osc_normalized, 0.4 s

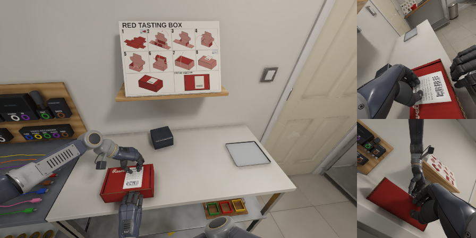R 416 146 876, 85 0 -53, 53 0 85, 15, tips 15 31 125, 21 62 126, 4 62 126, -13 62 122, -28 64 109. L 532 143 909, -6 -3 -100, -29 96 -1, 16, tips 16 -32 123, 21 -63 124, 5 -63 123, -13 -67 122, -27 -69 109. Base. Head -7 36. Camera 119 -10 1476, 81 -10 -58, -12 -99 0

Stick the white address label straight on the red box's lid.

[0.016, 0.005, -0.006, 0.000, 0.000, 0.000, 0.68, 0.000, 0.000, 0.000, 0.000, 0.000, 0.000, 0.000, 0.000, 0.000, 0.000, 0.000, 0.000, 0.000, 0.000, 0.000, -0.224, 0.002, -0.005, 0.007, 0.006, 0.018, 0.52, 0.001, 0.007, 0.004, 0.000, 0.000, 0.000, 0.000, 0.000, 0.000, 0.000, 0.000, 0.000, 0.000, 0.000, 0.000, 0.002, 0.001, 0.000, 0.000, 0.000]
